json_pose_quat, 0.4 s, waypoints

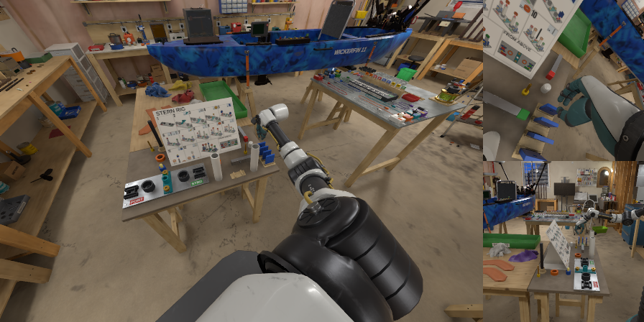R 509 -609 981, -3 1 -100, 92 -39 -3, 9, tips 15 37 122, 23 61 124, 6 61 124, -9 40 65, -22 39 59. Base. Head -41 47. Camera 52 -60 1546, 51 -45 -73, -66 -75 0
{"arm": {"position": [0.509, -0.609, 0.981], "rotation": [0.014, -0.834, -0.551, 0.010], "gripper": 0.009, "thumb": [0.015, 0.037, 0.122], "index": [0.023, 0.061, 0.124], "middle": [0.006, 0.061, 0.124], "ring": [-0.009, 0.040, 0.065], "little": [-0.022, 0.039, 0.059]}, "base": [0.000, 0.000, 0.000], "head": [-0.721, 0.817]}

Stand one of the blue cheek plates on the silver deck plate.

{"arm": {"position": [0.508, -0.617, 0.969], "rotation": [0.000, -0.822, -0.570, 0.001], "gripper": 0.020, "thumb": [0.015, 0.030, 0.124], "index": [0.024, 0.065, 0.125], "middle": [0.006, 0.065, 0.125], "ring": [-0.010, 0.040, 0.066], "little": [-0.021, 0.040, 0.059]}, "head": [-0.717, 0.818]}
